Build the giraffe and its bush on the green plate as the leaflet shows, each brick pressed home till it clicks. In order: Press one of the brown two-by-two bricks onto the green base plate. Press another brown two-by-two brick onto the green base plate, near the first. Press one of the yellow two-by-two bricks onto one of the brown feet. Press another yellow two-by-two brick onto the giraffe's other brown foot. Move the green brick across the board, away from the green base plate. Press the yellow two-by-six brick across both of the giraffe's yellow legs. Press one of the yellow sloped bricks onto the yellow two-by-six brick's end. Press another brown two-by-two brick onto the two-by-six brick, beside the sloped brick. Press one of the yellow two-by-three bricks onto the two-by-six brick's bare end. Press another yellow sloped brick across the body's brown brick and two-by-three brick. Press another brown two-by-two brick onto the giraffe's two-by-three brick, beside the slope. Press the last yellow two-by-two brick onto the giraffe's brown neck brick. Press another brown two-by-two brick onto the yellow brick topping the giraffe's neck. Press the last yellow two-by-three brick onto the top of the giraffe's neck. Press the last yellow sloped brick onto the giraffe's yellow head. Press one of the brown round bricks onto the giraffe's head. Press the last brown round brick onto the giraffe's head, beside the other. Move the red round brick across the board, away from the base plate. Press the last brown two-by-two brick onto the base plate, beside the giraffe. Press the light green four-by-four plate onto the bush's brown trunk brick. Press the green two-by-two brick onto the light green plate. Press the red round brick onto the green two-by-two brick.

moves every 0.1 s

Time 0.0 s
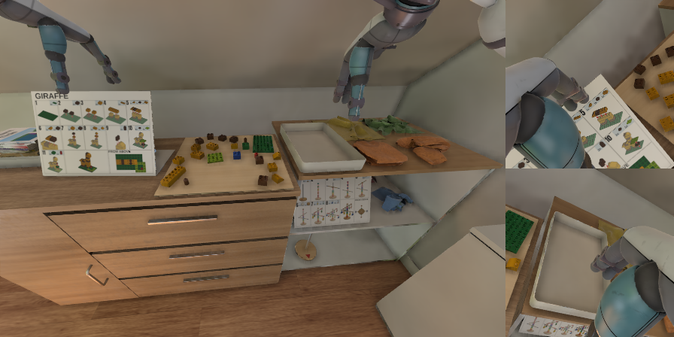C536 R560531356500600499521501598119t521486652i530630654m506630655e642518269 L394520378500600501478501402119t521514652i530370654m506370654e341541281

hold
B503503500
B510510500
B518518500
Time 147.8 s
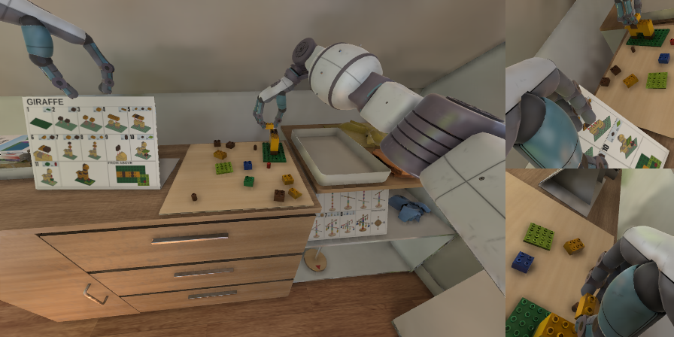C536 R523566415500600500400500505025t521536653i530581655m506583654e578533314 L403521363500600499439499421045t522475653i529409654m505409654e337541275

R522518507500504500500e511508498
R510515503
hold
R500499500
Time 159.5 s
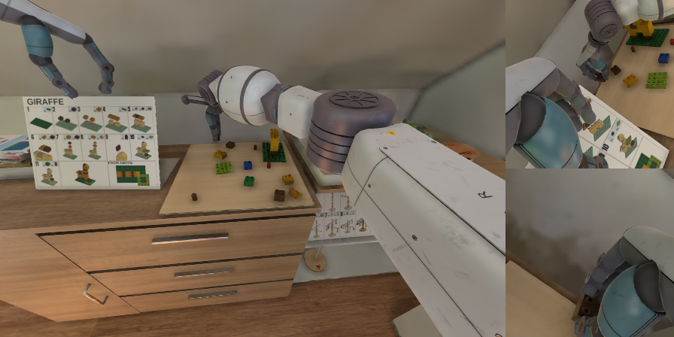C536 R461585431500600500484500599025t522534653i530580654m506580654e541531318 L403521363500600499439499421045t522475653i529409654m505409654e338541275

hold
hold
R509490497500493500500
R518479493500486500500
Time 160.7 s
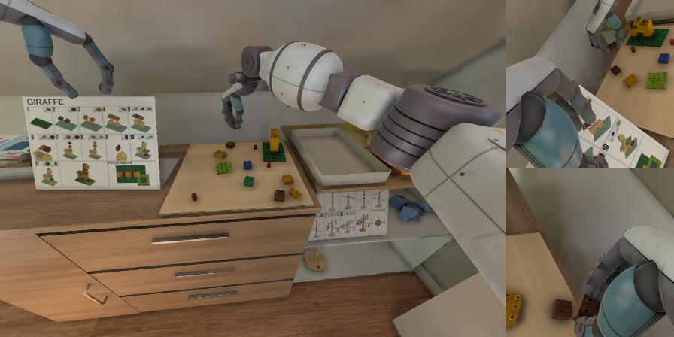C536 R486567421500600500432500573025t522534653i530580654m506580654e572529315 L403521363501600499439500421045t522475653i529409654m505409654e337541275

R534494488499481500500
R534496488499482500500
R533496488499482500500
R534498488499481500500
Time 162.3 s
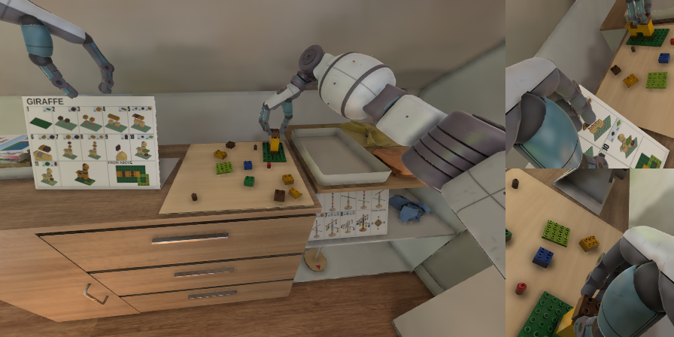C536 R526570408500600499400500502025t522534653i530580654m506580654e590539311 L403521363500600499439499421045t522475653i529409654m505409654e338541275

hold
R501502502
R501503503
R500502503
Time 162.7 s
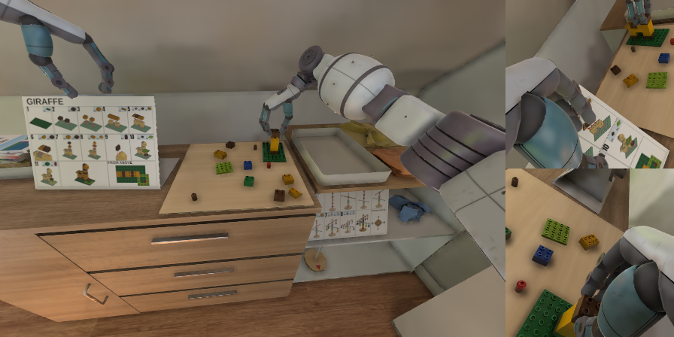C536 R526571408500600499400500502025t522534653i530580654m506580654e589539311 L403521363500600499439499421045t522475653i529409654m505409654e338541275

R500501503
R500502502
R500503501
R501503500
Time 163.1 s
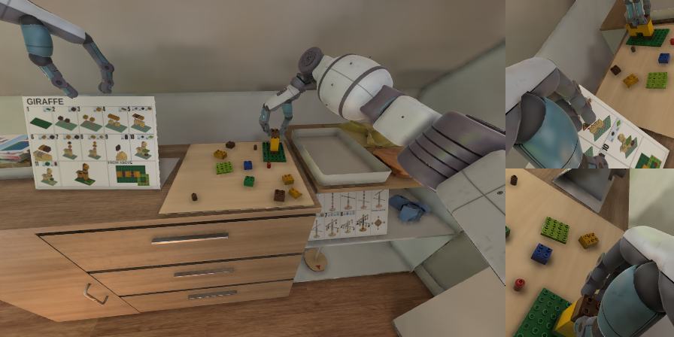C536 R526572409500600499400500502025t522534653i530580654m506580654e588539311 L403521363500600499439499421045t522475653i529409654m505409654e338541275

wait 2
R499501500
hold
R499501500
R499502500
R500503500
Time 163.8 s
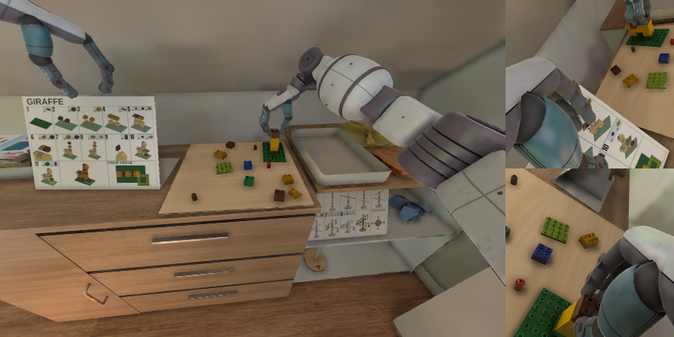C536 R526572409500600499400500502025t522534653i530580654m506580654e588539311 L403521363500600499439499421045t522475653i529409654m505409654e338541275

R500504500
R500506500
R500508500
R500510500
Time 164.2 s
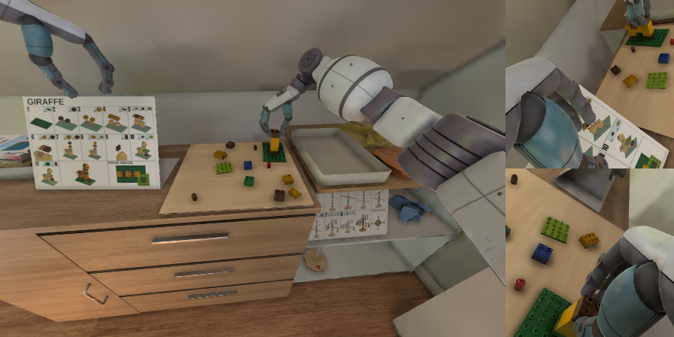C536 R526572409500600500400500502025t522534653i530580654m506580654e589540311 L403521363500600499439499421045t522475653i529409654m505409654e338541275

R500511500
R500511500
R500513500
R500514501
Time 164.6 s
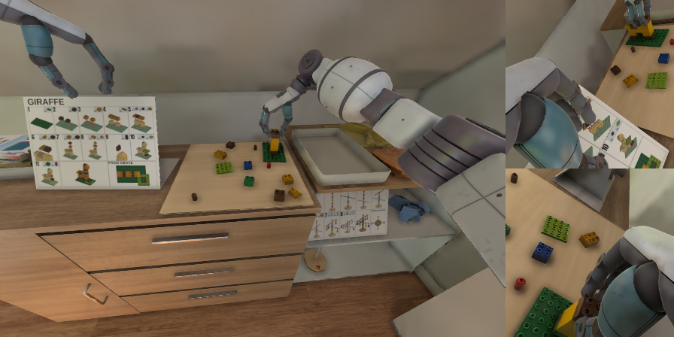C536 R526573409500600500400500502025t521534653i530579654m506580654e589541311 L403521363500600499439500421045t522475653i529409654m505409654e338541275

R500501501500500500500
hold
hold
R501502500
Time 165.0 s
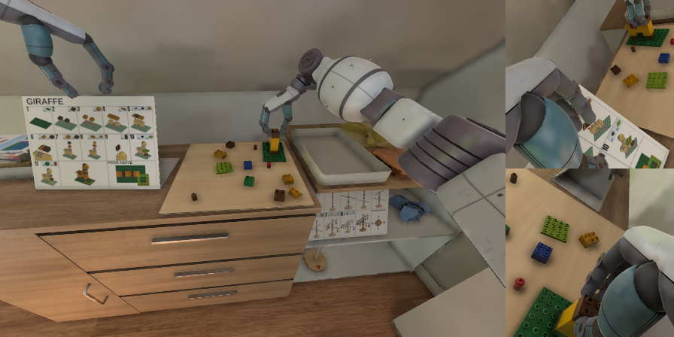C536 R526573409500600500400500502025t521534653i530579654m506580654e589540311 L403521363500600499439499421045t522475653i529409654m505409654e338541275

hold
hold
R500502500499500499500t503528491i499482494
Rt501514497i500491498m500495499
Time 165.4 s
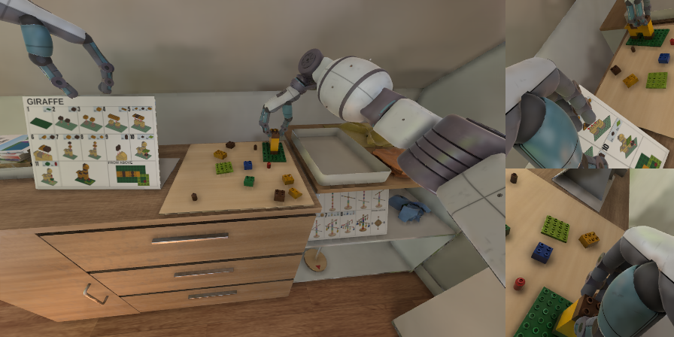C536 R526573409500600500400500502025t521534653i530579654m506580654e589540311 L403521363500600499439499421045t522475653i529409654m505409654e338541275

R501501500t501500500i501500500m500500501
Rt500499500i500501500m500501500
R501501500
R500500500t500500499i500501499m500501499
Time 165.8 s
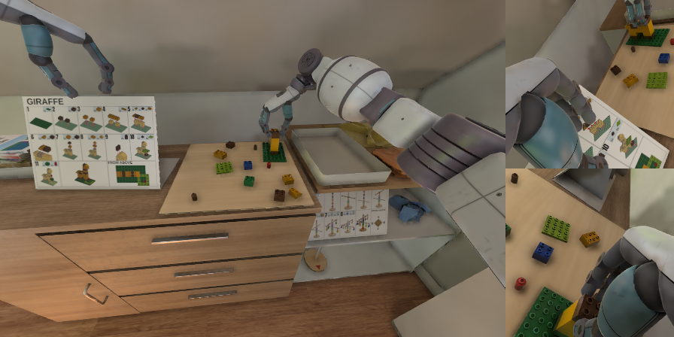C536 R526573409501600499400501502029t521532653i530581654m506582654e588540311 L403521363500600499439499421045t522475653i529409654m505409654e338541275

R500498500t500499500i500501500m500501500
R500493500t500495500i500505500m500506500
R500486499500501500500t500495500i500506500m500506500
R501481495500505500500t500497500i500505500
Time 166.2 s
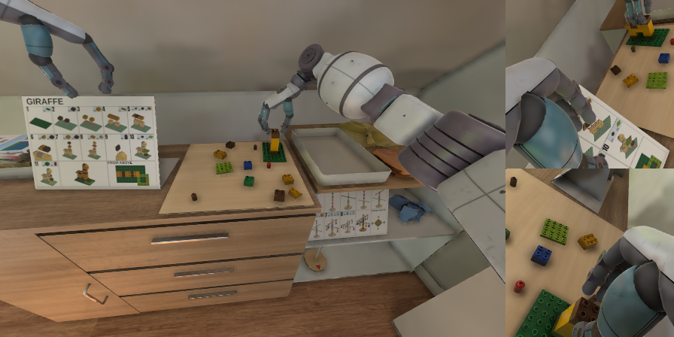C536 R526570409501600499400501503038t521528653i530586654m506586654e588539311 L403521363500600499439499421045t522475653i529409654m505409654e338541275

R502481490500510500500
R505487483500515500500e539500483
R506495476500518501500e548504478
R507499472500519501500e550506474
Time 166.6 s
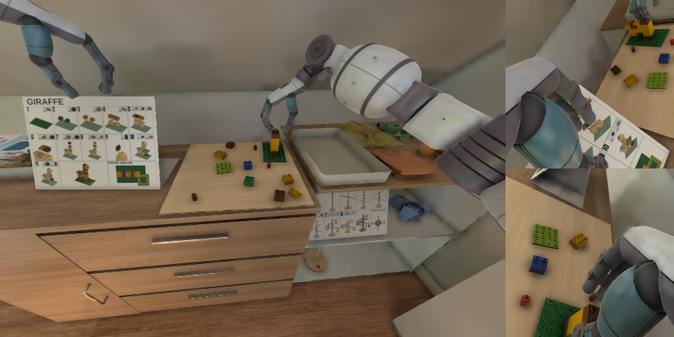C536 R528565401501600499403502526040t521527653i530588654m506588654e602538305 L403521363501600499439500421045t522475653i529409654m505409654e337541275

R507501472500519501500e545504475
R506501472500520501500e541501475
R506501472500520501500e537500475
R506501472500519501500e533498476
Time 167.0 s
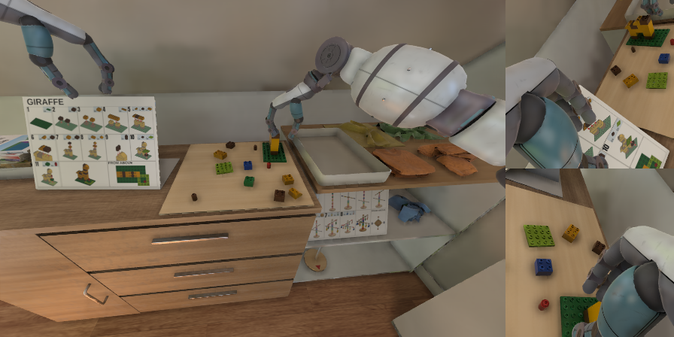C536 R530565389501600499415501552040t521527653i530588654m506588654e620539294 L403521363501600499439500421045t522475653i529409654m505409654e337541274

R506503473500519501500e530496477
R506505473500519501500
R506506474500519501500
R506509475500519501500
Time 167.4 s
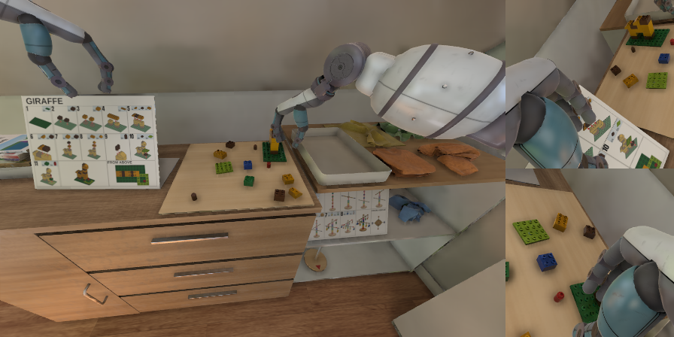C536 R532566379500600499430500572040t521527653i530588654m506588654e631537284 L403521363501600499439499421045t522475653i529409654m505409654e338541275

R505512475500519501500
R505515477499519500500
R504518479499519500500e512498487
R504519482500519500500
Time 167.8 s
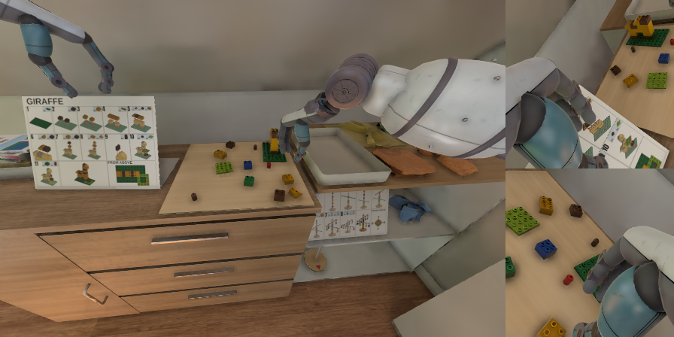C536 R534574368499600499456500590040t521527653i530588654m506588654e638537278 L403521363501600499439499421045t522475653i529409654m505409654e338541275

R504520482500519500500
R504522483500519500500
R503522486500517500500
R501514492500510500500
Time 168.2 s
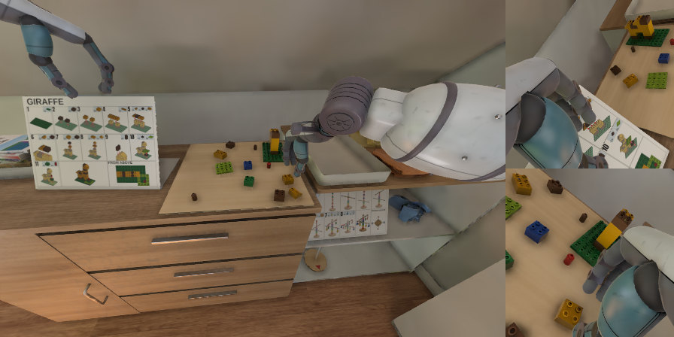C536 R536583362499600500481500598040t521527653i530588654m506588654e640539275 L403521363500600499439499421045t522475653i529409654m505409654e337541275

R500505497
hold
hold
hold
R495508503499500499500e496499505
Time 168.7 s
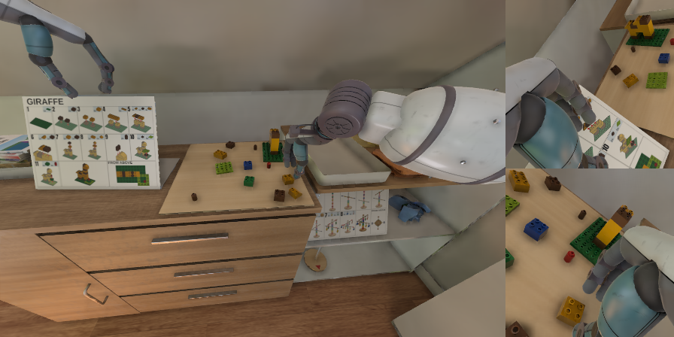C536 R536583362499600500481500598040t521527653i530588654m506588654e640540275 L403521363500600499439499421045t522475653i529409654m505409654e338541275

R490515506
R490520506500499499500
R494519504
R498517501
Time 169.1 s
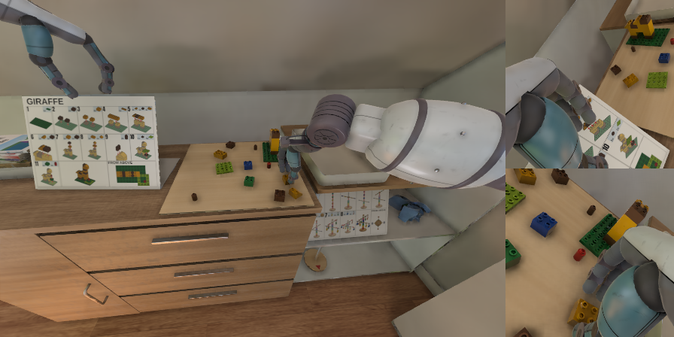C536 R532591364500600499481501598040t521527653i530588654m506588654e637543278 L403521363500600499439499421045t522475653i529409654m505409654e338541275

R499514500
R500508500
R500503500
hold
hold
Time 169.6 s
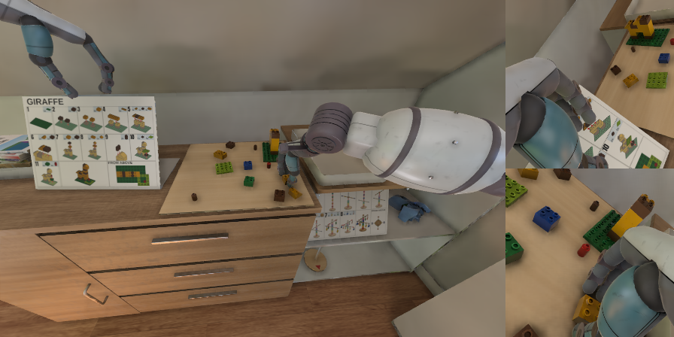C536 R532594364500600500481500598040t521527653i530588654m506588654e637545278 L403521363500600499439499421045t522475653i529409654m505409654e338541275

Rt500501500m500499500
Rt500505500i500497500m500495500
hold
Rm500495500
Rt500503500i500497500m500495500
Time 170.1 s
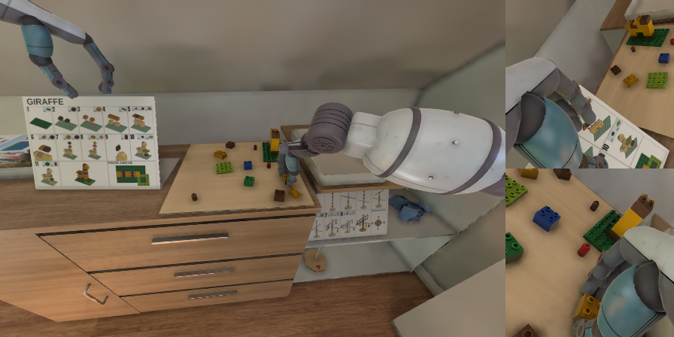C536 R532594364500600500481500598032t521532653i530585654m506583654e637545278 L403521363500600499439499421045t522475653i529409654m505409654e338541275

Rt500503500m500495500
Rt500499500i500497500m499500500
Ri500497501m500501500
Rt500498500
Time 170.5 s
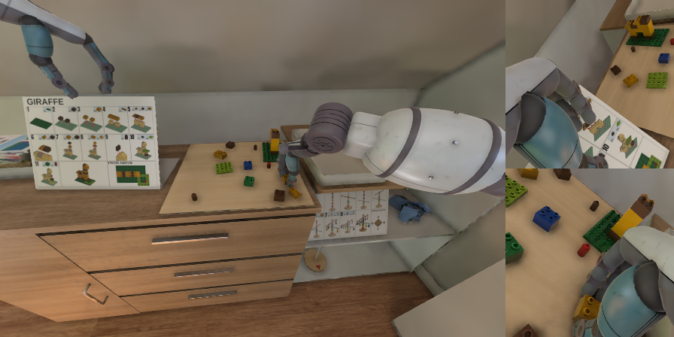C536 R532594364500600500481500598031t521531653i530582655m506582655e637545278 L403521363500600499439499421045t522475653i529409654m505409654e338541275

Rt500500501i500501500m500499500
Rt501511498i500495498m500496499
Rt502524494i500487496m500491497
Rt503531490i499481494m501489496
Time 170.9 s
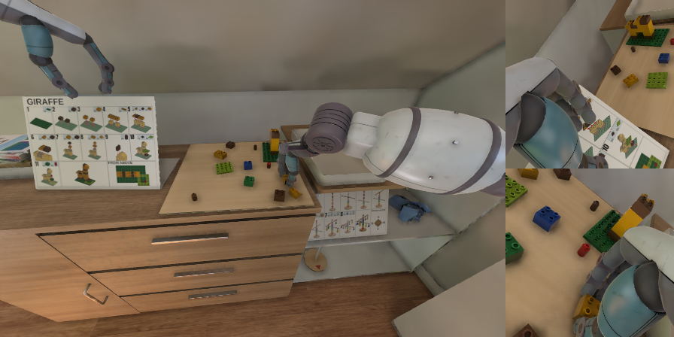C536 R532594364500600500481500598026t522534653i530581654m506580654e637545278 L403521363500600499439499421045t522475653i529409654m505409654e338541275

R500495500
R500488500i499481494m500489496e499491501
R500482500e499487501
R500480500
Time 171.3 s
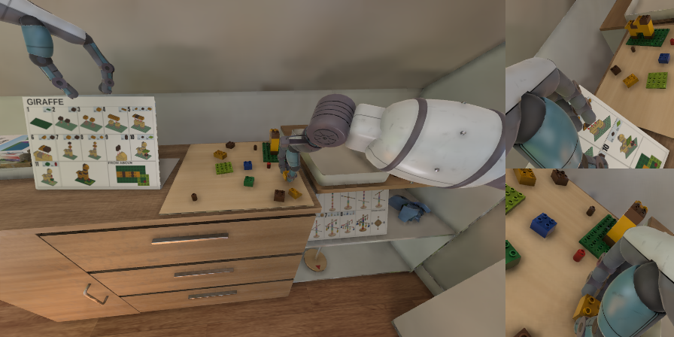C536 R532589364500600500481500598025t522534653i529580654m505580654e637542278 L403521363500600499439499421045t522475653i529409654m505409654e338541275

R500487499m501489496
R500495500
hold
hold
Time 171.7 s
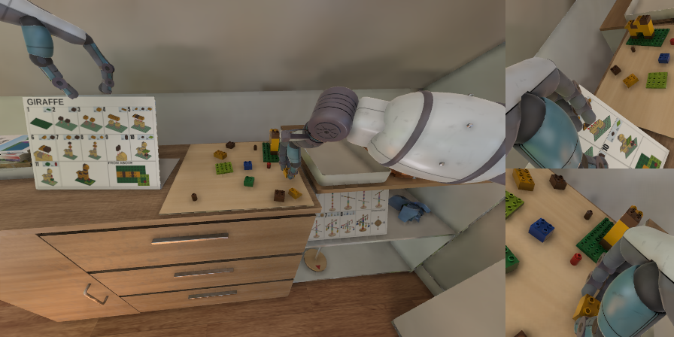C536 R532587364500600499481501598025t522534653i529580654m506580654e637541278 L403521363500600499439499421045t522475653i529409654m505409654e337541275

R499487504500497500500
R498476508500493499500
R497475513500487500500
R497484517500483500500
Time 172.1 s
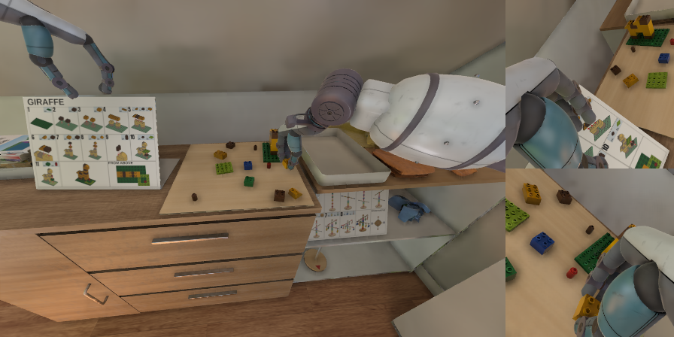C536 R532578368501600500467501595025t522534653i529580654m506580654e636538280 L403521363500600499439499421045t522475653i529409654m505409654e338541275

R498489520500482500500e494497506
R498490521500481500500e493496507
R497490521500481501500
R496490521501481501500
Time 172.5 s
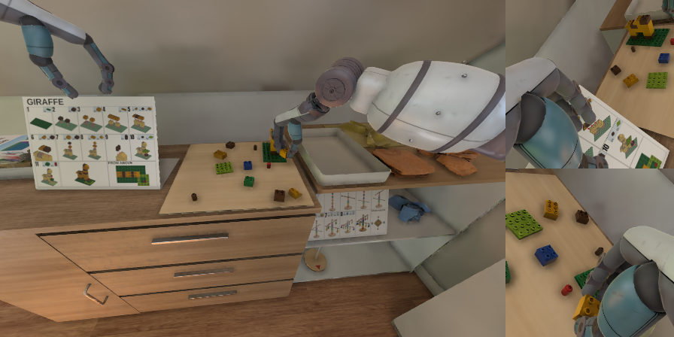C536 R530574376501600500443501582025t522534653i529580654m506580654e633537283 L403521363500600499439499421045t522475653i529409654m505409654e338541275

R497491521501481500500
R497491521500481500500
R497492521500482501500
R497492521500482501500
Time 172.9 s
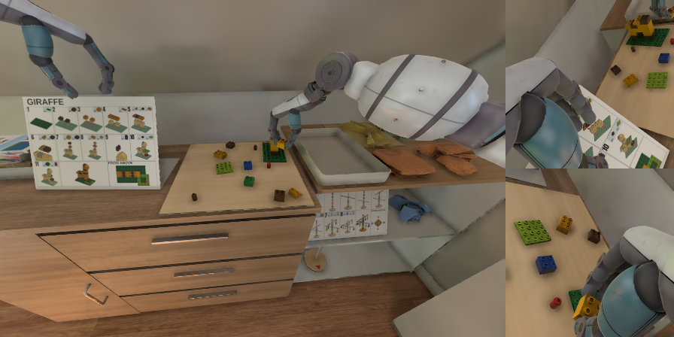C536 R529570385500600500423500563025t522534653i529580654m506580654e627539288 L403521363500600499439499421045t522475653i529409654m505409654e338541275

R497492521500481500500t501528491
R496492522500481499500e474497520
R496492522500482499500
R497492522500482500500
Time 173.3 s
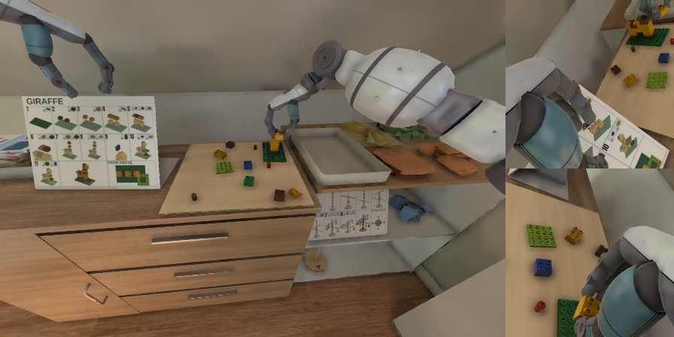C536 R528567393500600500410500543025t521534653i529580654m506580654e617539296 L403521363500600499439499421045t522475653i529409654m505409654e338541275

R497492522500481500500
R497493522500481500500
R496493522501481499500
R496495522501482499500
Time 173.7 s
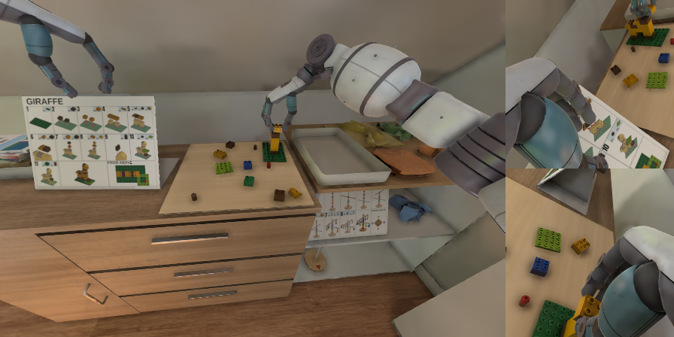C536 R527563404499600501401499513025t521534653i529580654m506580654e601538305 L403521363500600499439499421045t522475653i529409654m505409654e338541275

R496502519500485499500
R497509514500488499500
R499508508
R500503503
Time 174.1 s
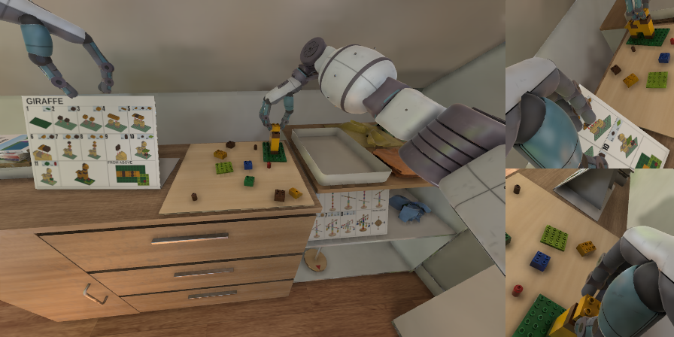C536 R526566409499600500400499499025t521534653i529580654m506580654e588536311 L403521363500600499439499421045t522475653i529409654m505409654e338541275

R501500500500500499500
hold
hold
hold
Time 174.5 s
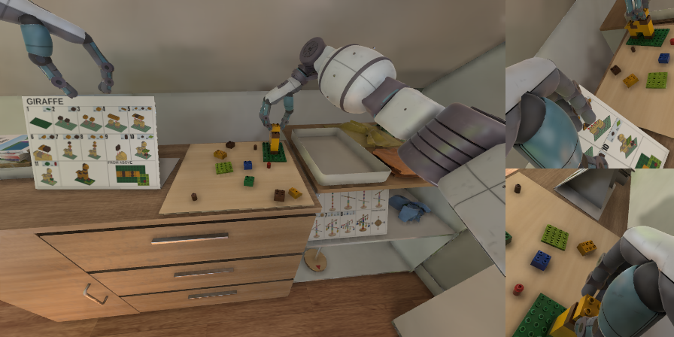C536 R526566409500600500400500499025t521534653i529580654m506580654e587536311 L403521363500600499439499421045t522475653i529409654m505409654e338541275

hold
R500501500
R500503500501501501500
R500505499
R501505500e505501498
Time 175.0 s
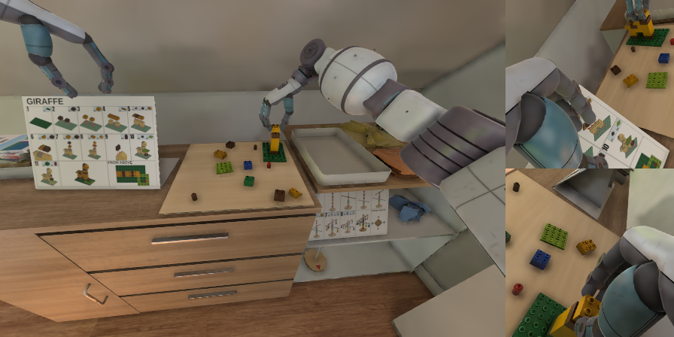C536 R526567409499600501400499499025t521534653i529580654m506580654e589537311 L403521363500600499439499421045t522475653i529409654m505409654e338541275

R501503500
hold
R500502499
R501501500
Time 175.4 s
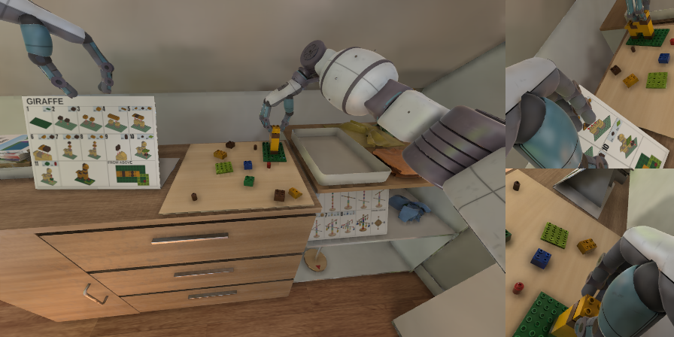C536 R526567409499600501400499500025t521534653i529580654m506580654e589537311 L403521363500600499439499421045t522475653i529409654m505409654e338541275

hold
R500501501
hold
R499501501
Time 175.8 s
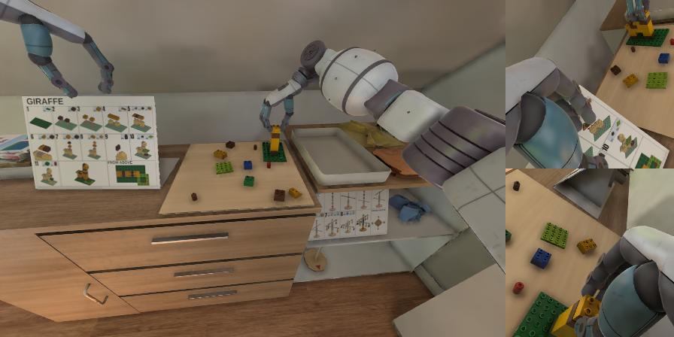C536 R526567409499600501400499500025t521534653i529580654m506580654e589537311 L403521363500600499439499421045t522475653i529409654m505409654e338541275

hold
R499501500
hold
R500501499
R500502499
R501502500
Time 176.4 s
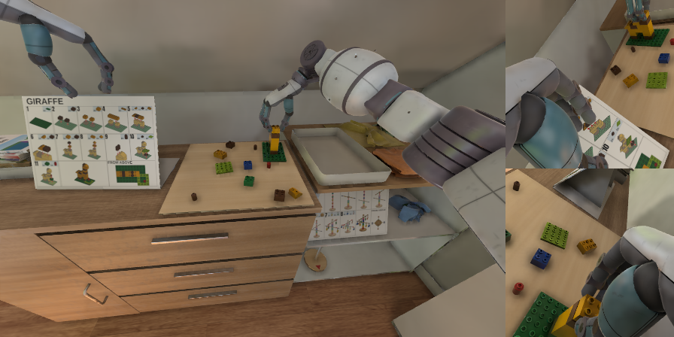C536 R526567409499600501400499500025t520534653i529580654m506580654e589537311 L403521363500600499439499421045t522475653i529409654m505409654e338541275

R501504501
R500506501
R500507501t503528491
R500509501
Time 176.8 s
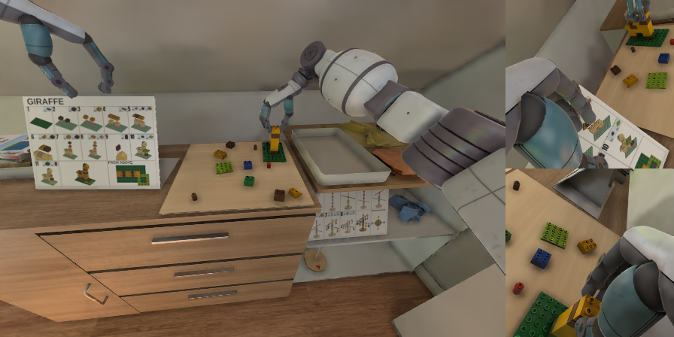C536 R526568409499600502400499500025t521534653i529580654m506580654e589537311 L403521363500600499439499421045t522475653i529409654m505409654e338541275

R500511501
R501512501
R501512501
R500514501t504529490i500482494
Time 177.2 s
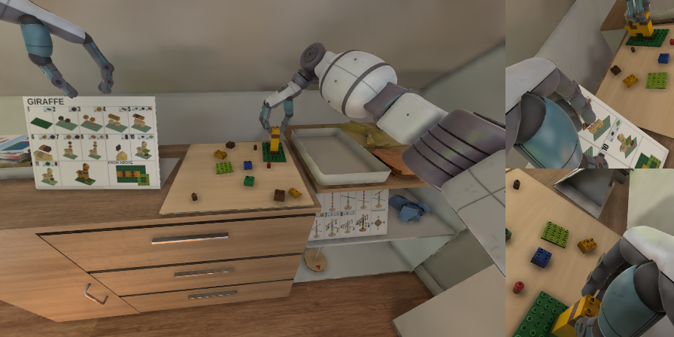C536 R526569409499600502400499500025t520534653i529580654m506580654e589538311 L403521363500600499439500421045t522475653i529409654m505409654e338541275

R500515501499500500500
R501502502500500500500
hold
hold
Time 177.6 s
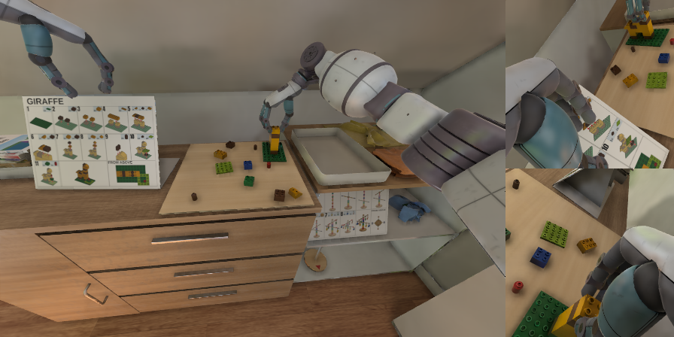C536 R526568409498600502400498500025t521534653i529580654m506580654e590538311 L403521363500600499439499421045t522475653i529409654m505409654e338541275

R500502500499500500500
hold
hold
R501502500t502522494i500487496m500492497
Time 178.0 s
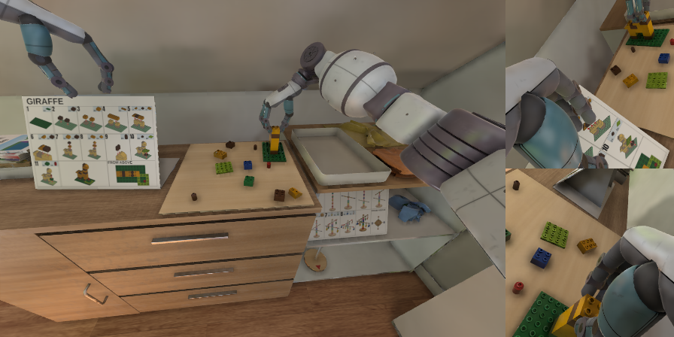C536 R526568409498600501400498499025t521534653i529580654m506580654e589538311 L403521363500600499439499421045t522475653i529409654m505409654e338541275

R501501500t501508498i500495499m500497499
Rt500499500i500501500m500501500
R500500500
Rt500499500i500501500m500501500
R500498500m500501500
R500493500t500498500i500503500m500503500
